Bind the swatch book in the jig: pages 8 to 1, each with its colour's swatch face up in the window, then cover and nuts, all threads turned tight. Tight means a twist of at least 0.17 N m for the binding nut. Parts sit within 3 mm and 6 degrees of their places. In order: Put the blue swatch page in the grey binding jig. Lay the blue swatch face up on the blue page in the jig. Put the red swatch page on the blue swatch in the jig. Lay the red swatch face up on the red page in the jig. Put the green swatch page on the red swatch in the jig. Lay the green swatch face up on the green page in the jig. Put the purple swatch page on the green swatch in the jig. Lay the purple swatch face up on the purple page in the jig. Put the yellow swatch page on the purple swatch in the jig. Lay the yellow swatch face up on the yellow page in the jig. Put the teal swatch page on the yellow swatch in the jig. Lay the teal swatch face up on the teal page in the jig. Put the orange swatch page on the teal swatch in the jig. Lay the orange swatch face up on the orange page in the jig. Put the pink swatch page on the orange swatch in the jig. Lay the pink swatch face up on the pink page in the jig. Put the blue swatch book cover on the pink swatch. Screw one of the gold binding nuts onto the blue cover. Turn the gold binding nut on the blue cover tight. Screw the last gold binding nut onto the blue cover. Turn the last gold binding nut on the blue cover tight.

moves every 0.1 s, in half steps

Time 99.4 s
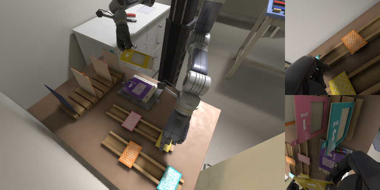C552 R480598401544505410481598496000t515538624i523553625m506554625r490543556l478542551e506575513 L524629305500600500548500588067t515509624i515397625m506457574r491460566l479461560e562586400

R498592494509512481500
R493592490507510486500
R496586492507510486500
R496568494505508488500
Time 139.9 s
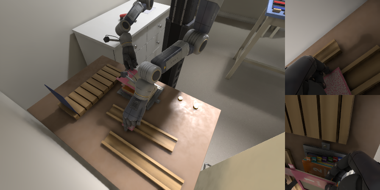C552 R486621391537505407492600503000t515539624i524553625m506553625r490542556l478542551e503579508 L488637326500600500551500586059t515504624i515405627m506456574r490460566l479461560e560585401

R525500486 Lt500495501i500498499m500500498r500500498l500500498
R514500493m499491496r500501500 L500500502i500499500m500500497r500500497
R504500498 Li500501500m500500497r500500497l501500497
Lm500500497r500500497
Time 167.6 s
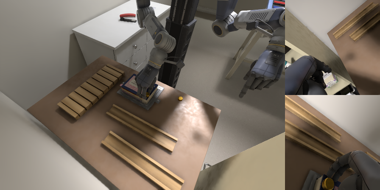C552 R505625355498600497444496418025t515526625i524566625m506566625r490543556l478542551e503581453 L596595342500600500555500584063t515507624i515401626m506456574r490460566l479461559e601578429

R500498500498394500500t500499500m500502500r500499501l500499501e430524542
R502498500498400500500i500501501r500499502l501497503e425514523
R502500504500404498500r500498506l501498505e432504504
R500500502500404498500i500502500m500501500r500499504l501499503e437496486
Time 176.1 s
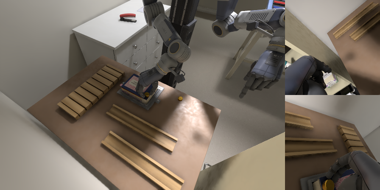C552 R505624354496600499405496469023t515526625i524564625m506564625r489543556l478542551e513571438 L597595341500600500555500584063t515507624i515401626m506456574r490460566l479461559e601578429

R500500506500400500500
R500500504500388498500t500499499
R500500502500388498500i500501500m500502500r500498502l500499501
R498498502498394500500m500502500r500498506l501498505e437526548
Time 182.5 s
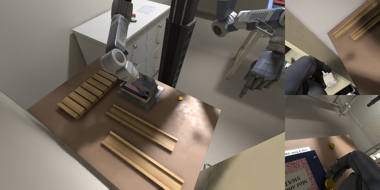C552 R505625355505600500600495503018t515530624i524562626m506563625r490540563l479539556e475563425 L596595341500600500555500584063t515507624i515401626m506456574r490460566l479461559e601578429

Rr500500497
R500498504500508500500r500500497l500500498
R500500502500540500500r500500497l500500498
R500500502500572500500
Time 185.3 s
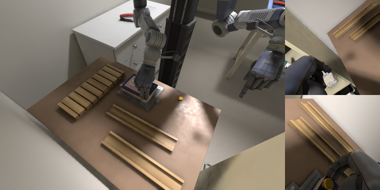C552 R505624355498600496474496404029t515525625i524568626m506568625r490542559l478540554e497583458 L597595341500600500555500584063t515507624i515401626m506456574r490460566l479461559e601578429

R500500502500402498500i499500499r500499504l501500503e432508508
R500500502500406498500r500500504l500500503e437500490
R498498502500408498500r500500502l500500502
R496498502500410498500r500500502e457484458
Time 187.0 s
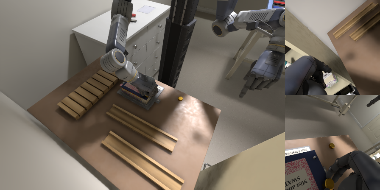C552 R505624354505600500600495503018t515530624i524563625m506563625r490540563l479539556e475564425 L597595341500600500555500584063t515507624i515401626m506456574r490460566l479461559e601578429

R500502504r500500497
Rr500500497l500500498
Rt501509498r500501497l500500498
Rt501510497i499496499l500501498
R500500504t502511497i499495499m500495498r500501498
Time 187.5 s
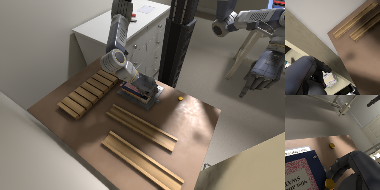C552 R505625354505600500600495503018t515530624i524563625m506563625r490540559l479539553e475564425 L597595341500600500555500584063t515507624i515401626m506456574r490460566l479461559e601578429

R500500504500506500500t502512497m500494498r500501498l500501499
R500500504500534500500l500501499
R500500504500566500500
R500500506500586500500r500501499l500501499
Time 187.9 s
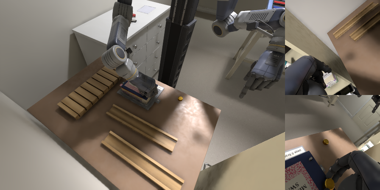C552 R505625354504600499597495478018t516530624i523563625m506563625r490541557l478540552e475571433 L597595341500600500555500584063t515507624i515401626m506456574r490460566l479461559e601578429

R500500506500598500500
R502500504500606500500
R502500502500606500500r499501499l500501500e559540583
R502498502500602500500e574528566
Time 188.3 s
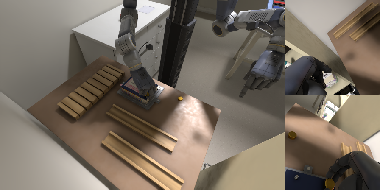C552 R505625355503600497556496417018t515530624i523563625m506563625r490542556l478541551e483582453 L597595341500600500555500584063t515507624i515401626m506456574r490460566l479461559e601578429

R500500504500596500500e567516548
R500500502498592500500e558506531
R500500502498590502500e551500513
R500500504500590502500
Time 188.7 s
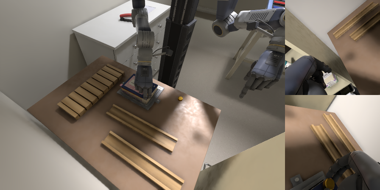C552 R505625355500600496489496401018t515530624i523563625m506563625r490543556l478542551e496584460 L597595341500600500555500584063t515507624i515401626m506456574r490460566l479461559e602578429

R498500502500590500500
R498500502500596500500
R500500502500608502500
R500498500500610502500
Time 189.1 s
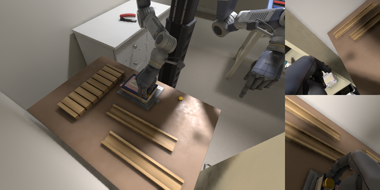C552 R505625355498600498425497434018t516530624i524563626m506563625r490543556l478542551e505580450 L597595341500600500555500584063t515507624i515401626m506456574r490460566l479461559e602578429

R500498500500604502500
R498498502500592500500t502509497m499495498
R498498502500556500500t501504499i500498499m500498499
R498498502500514500500t500499500i500501500m500501500
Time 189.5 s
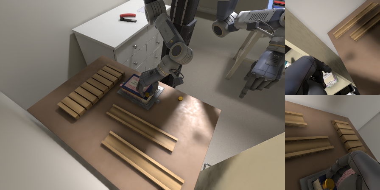C552 R505625354496600500400496491019t516529624i524563625m506563625r490543556l478542551e514567433 L597595341500600500555500584063t515507624i515401626m506456574r490460566l479461559e601578429

R498498504498466500500t500499500i500503500m501502500
R498500504498426500500t500498500i500504500m500504500e476560576
R500500504500404500500t500497500i500504500m500504500
R498500504500392500500i500503500
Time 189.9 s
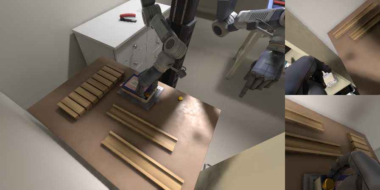C552 R505625355497600498415496448025t516527625i524567625m506567625r490543556l478542551e509577446 L597595342500600500555500584063t515507624i515401626m506456574r490460566l479461559e601578429

R498500504500388500500
R498498502498392500500e433532556
R500498500498398498500r500500501e428520532
R500500502498402498500r500499502l500499501e431510512
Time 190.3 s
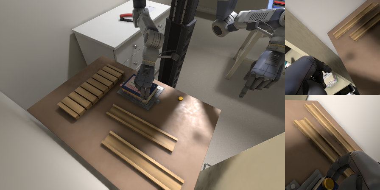C552 R505625355499600496479496402028t516525625i524569625m506568625r490543556l478542551e494584459 L597595341500600500555500584063t515507624i515401626m506456574r490460566l479461559e601578429

R500500502498404498500r501497503l501498505e436500496
R500498502500408498500t499500500r500498506l500499503e443492477
R498500502500410498500
R496500502500408498500l500500502
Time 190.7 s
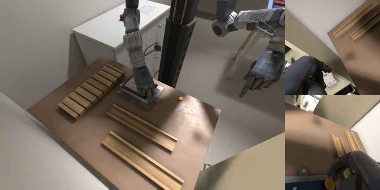C552 R505625355502600496547496412028t516525625i524569625m506568625r490540562l478541555e483583455 L597595341500600500555500584063t515507624i515401626m506456574r490460566l479461559e601578429

R496500502500400500500r500500502
R498500500500392500500t499505500i500496500m500496500r500500504l501498505
R498500500502398498500t499505500i500495500
R496498500502408498500t499505500i500495500m500495500r500500502
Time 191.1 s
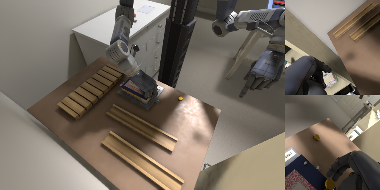C552 R505625355503600498595496470022t517528625i524566625m506565625r490540566l478539559e476573436 L597595341500600500555500584063t515507624i515401626m506456574r490460566l479461559e601578429

R496498502500426498500t498499500i500495500m500495500
R498498502500462498500i500495500m500501500
Rt498504499i500498499m500499499
R498498506502498500500t500511498i499498499m500498499r500500498l500501498
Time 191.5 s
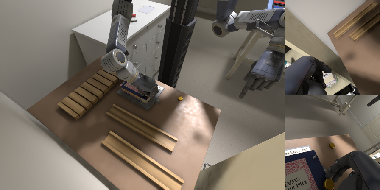C552 R505625354504600500600496503021t516527625i524562626m506564625r490540566l478539560e475564425 L597595341500600500555500584063t515507624i515401626m506456574r490460566l479461559e601578429

Rt501514496i499497498m500495498r500500497l501500497
Rt502512497l501501497
R500498502i499495499m500494498r500500497l501501497
R500498502500512500500i499494499r500500497
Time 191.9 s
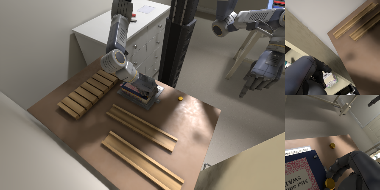C552 R505625355504600501600496503018t516530624i524563625m507564625r490540563l479540556e475563425 L596595341500600500555500584063t515507624i515401626m506456574r490460566l479461559e601578429

R500498504498544500500m499493498r500500497l500500498
R500498504498574500500t502511497r500500497l500500498
R500498504500590500500t502512497i499494498l500500498
R500500504500602500500r500501497l500501498
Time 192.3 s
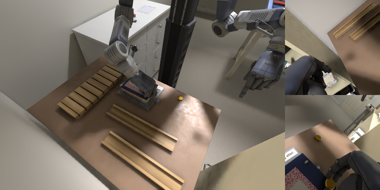C552 R505625355503600498590496457018t516530624i524563626m506563625r490540560l479540554e476576440 L597595341500600500555500584063t515507624i515401626m506456574r490460566l479461559e601578429

R502498504500606498500l500501498e544550592
R504498502500602498500e563536576
R502498502500598500500r500501498l500501499e568522558
R500498502498594502500e563512540
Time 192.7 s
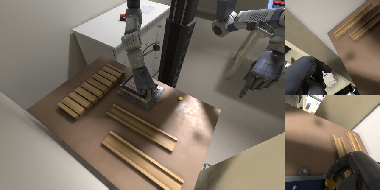C552 R505625355502600497534496406018t516530624i524563625m506563626r490541557l478541552e488584457 L597595341500600500555500584063t515507624i515401626m506456574r490460566l479461559e602578429

R500498502498590502500e557504523
R500498502500588502500t503512497m500494497r500502499
R500498502500588500500
R500498502500590500500e542484469
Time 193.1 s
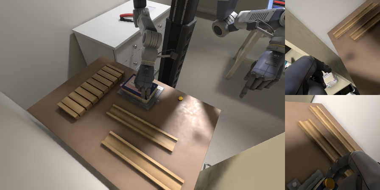C552 R505625355499600496468496405018t517531625i524563625m506563625r490543556l478542551e498584459 L597595341500600500555500584063t515507624i515401626m506456574r490460566l479461559e601578429

R500498502500600500500
R500500500500610502500
R500498500500608502500
R498498502500600502500
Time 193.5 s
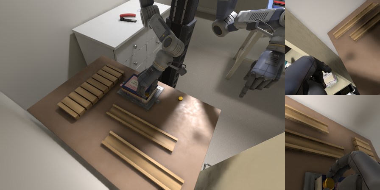C552 R505625355497600499411497456018t517530625i524563625m506563625r490543556l478542551e510575444 L597595341500600500555500584063t515507624i515401626m506456574r490460566l479461559e601578429

R498498502498584502500t501508498i499495499m500496499
R498498502498546502500t500502500i500499500m500499500
R498498502500500500500t500499500i500501500m500501500
R498500504500452498500t500498500i500503500m500502500
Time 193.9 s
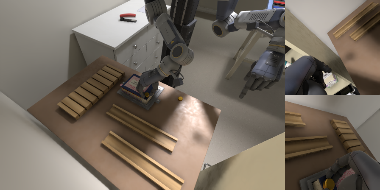C552 R505625354496600500401496489020t516529625i524563626m506564625r490543556l478542551e514567434 L597595341500600500555500584063t515507624i515401626m506456574r490460566l479461559e601578429

R498500506500418498500t500497500i500504500m500504500
R498500506500400500500i500504500m500504500
R498500504500388500500t498498500i500503500m500502500
R496500504500388500500t495499499
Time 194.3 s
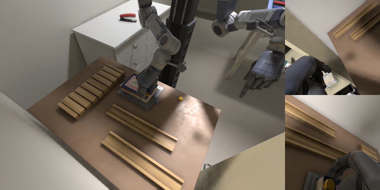C552 R505625355498600498432497427027t519526625i524568626m506568625r490543556l478542551e504580452 L597595341499600500555500584063t515507624i515401626m506456574r490460566l479461559e601578429

R496500504498394500500e435528552
R498500502498398500500e430518530
R502500502498402498500r500499501l500500501e432508508
R502500502498406498500l500499501e437498490
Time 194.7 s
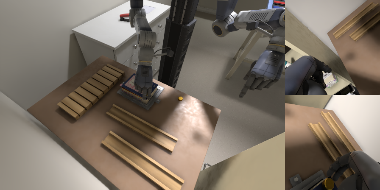C552 R505625355500600497503497400028t516525624i524569626m506567625r490543556l478542551e490585459 L597595341500600500555500584063t515507624i515401626m506456574r490460566l479461559e602578429

R498500502498408498500
R496500502500408498500
R498500502500404498500
R498500500500396498500t500499501
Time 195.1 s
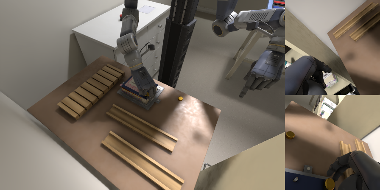C552 R505625355502600497567497426028t517526624i524569626m506567625r490542557l478541552e481581450 L597595341500600500555500584063t515507624i515401626m506456574r490460566l479461559e601578429

R496500500500394498500t498503501i500494500m501495500r500498509l501498507
R496500500500402498500t498504500
R496500500500410498500t497505500i500494500m500495500l501499506
R498498502500436498500t497500500i500494500m500499500
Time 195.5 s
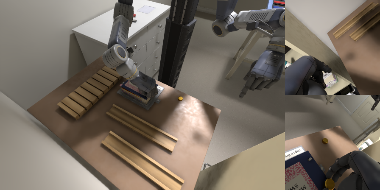C552 R505625355504600500599496491019t518529624i524563626m506564626r490540565l479539559e476568429 L597595341500600500555500584063t515507624i515401626m506456574r490460566l479461559e601578429

R500498502500472498500i499498500m500499500
Rt499505498i499496498m500497498l500500499
Rt499510497i499495498m500495498r500500497l500500498
Rt500513497i499494498m500495498l501500497
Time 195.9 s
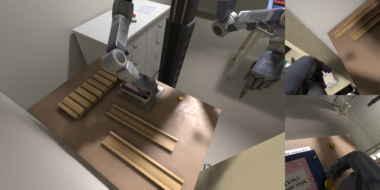C552 R505625355504600500600496503019t517529624i524562625m506563625r490540565l479539559e476564425 L597595341500600500555500584063t515507624i515401626m506456574r490460566l479461559e601578429

R498498502r500500497
R498498502500508500500m500494498r500500497l501501497
R500500502500538500500r500500497
R500500504500570500500t501510497r500500497l500500498
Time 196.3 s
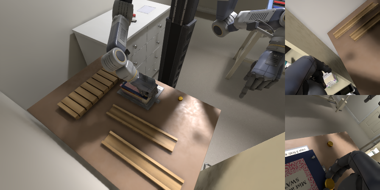C552 R505625354504600500599496491018t516530624i524562626m507563625r490540561l479540555e476567429 L597595341500600500555500584063t515507624i515401626m506456574r490460566l479461559e601578429

R500500504498590500500r500500497l500500498
R500500504498602500500
R500500504500608498500r500501498l500501498
R502498502500604498500e555536579
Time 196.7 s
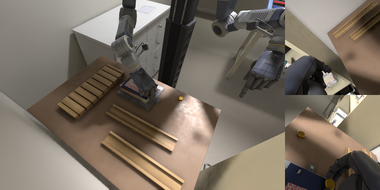C552 R505625355503600497567496426018t516530624i524562626m507563626r491540558l479540553e480581450 L597595341500600500555500584063t515507624i515401626m506456574r490460566l479461559e601578429

R500498502498600500500e568524560
R498498502498594500500t503511497r499501499l500501499e563514544
R498498502500590500500e558506525
R498500504500588500500t503510497r499501499l500501499
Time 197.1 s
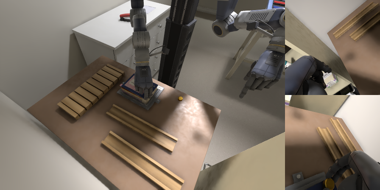C552 R505625355501600496502496400018t517530624i524562626m507563626r490541557l478541552e494584459 L597595341500600500555500584063t515507624i515401626m506456574r490460566l479461559e602578429

R500500504500588502500t502508498i499495498m499496498r500501499e539492490
R500500502500590502500m499495498r500502499
R500500502500598502500t501509498i499494498
R498500502500610500500t502510497i499493498m500494498
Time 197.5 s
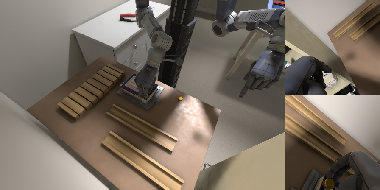C552 R505625355498600497438496422018t516530624i524563625m506562625r490543556l478542551e503581454 L597595341500600500555500584063t515507624i515401626m506456574r490460566l479461559e601578429

R500500502500610500500t504511497i498493498m500495498
R498500502500602502500
R498498502500586502500t502507499i499495499m500497499
R498498502500548502500t500502500i500498500m500499500
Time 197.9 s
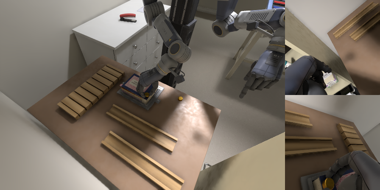C552 R505625355496600500401496486018t517530624i524563626m506562625r490543556l478542551e514568435 L597595341500600500555500584063t515507624i515401626m506456574r490460566l479461559e601578429

R498498502500504500500t500499500i501501500m500501500
R498498504500458500500t500498500i500503500m500502500
R498500504498422500500t500497500i500504500m500504500
R500500504498400498500i500504500m500504500
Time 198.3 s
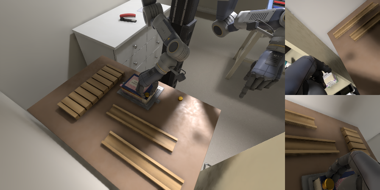C552 R505625355496600498408496462023t517527624i525565626m506564625r490543556l478542551e510574442 L597595341500600500555500584063t515507624i515401626m506456574r490460566l479461559e601578429

R500500504500390500500t499498500
R498500502500390500500t499498500
R496500502498394500500e437528552
R498500502498398500500t499498500e432518532
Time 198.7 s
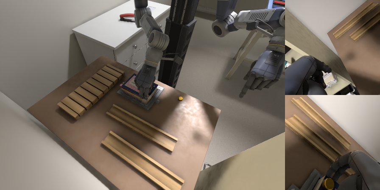C552 R505625355498600497464496407027t517526624i525568626m506567625r490543556l478542551e497584458 L597595341500600500555500584063t515507624i515401626m506456574r490460566l479461559e601578429

R500500502498402498500e434508510
R500500502498404498500e437498492
R498500502498406498500t499499499e444490475
R496500502500408498500
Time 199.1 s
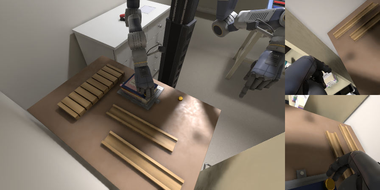C552 R505625355501600496535496407028t517525624i525568626m506567625r490543556l478542551e484584457 L597595341500600500555500584063t515507624i515401626m506456574r490460566l479461559e601578429

R496500502500406498500
R498500500500398498500
R496498500500394498500t498501501i499494500m500495500r500497510l501497509
R496498500500402498500t498501501
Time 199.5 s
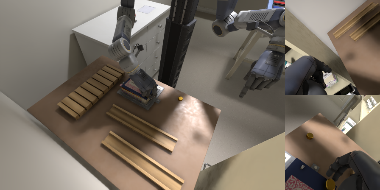C552 R505625355503600498590496456026t516525623i525567626m506566625r490542558l479541553e476576440 L597595341500600500555500584063t515507624i515401626m506456574r490460566l479461559e601578429

R496498500500410498500t498502501i499493500m500495500
R498498502500432498500t499503501i500493500m500499500
R498498504500468498500i500498499
R496498504500492500500t499501500i499497499m500498499
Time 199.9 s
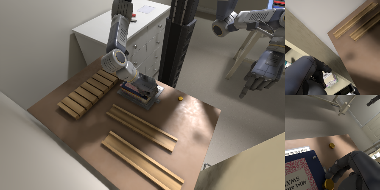C552 R505625355505600500600495503020t516527625i525561626m506563626r490540566l479539560e475564425 L597595341500600500555500584063t515507624i515401626m506456574r490460566l479461559e601578429

Rt499505498i499495498m500495498r500500499l500501498
Rt500509497i499492498m500493497r500500497l501500497
R498500502500520500500t501510497l501500497
R498500502500554500500t501509498i498493498r500500497l501500497
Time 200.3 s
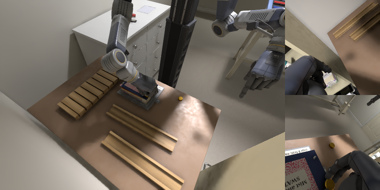C552 R505625355504600500600496498018t515529624i525561626m506562625r490540563l479539557e475565427 L597595341500600500555500584063t515507624i515401626m506456574r490460566l479461559e601578429

R498500504500580500500r500500497
R498500504500596500500t502509498l500500498
R498500504500608500500t503509498r500500497l500500498
R500498502500610498500e543548590
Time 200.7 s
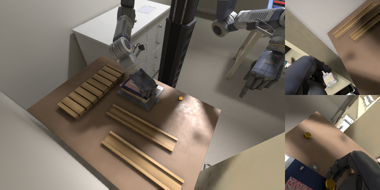C552 R505625355503600498576497435018t514529624i524561626m506563625r490540560l479539554e478579447 L597595342500600500555500584063t515507624i515401626m506456574r490460566l479461559e601578429

R500498502498606498500m500493497r500501497l500501498e562534572
R498498502498600500500e569520556
R496498502500596500500e564510536
R496498502500596500500t503508498r500501499l500501499e563502516
